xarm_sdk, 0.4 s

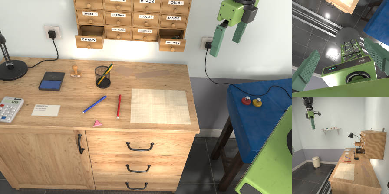R 417 -8 1350, 0 0 -100, -11 -99 0, 104. Camera 197 641 1764, 42 -55 -72, -75 -66 6
arm.set_servo_cartesian([417.0, -8.0, 1350.0, 180.0, 0.0, -6.5])
arm.set_gripper_position(850)

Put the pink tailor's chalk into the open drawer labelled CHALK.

arm.set_servo_cartesian([482.3, 28.3, 1284.3, 180.1, -0.2, -15.3])
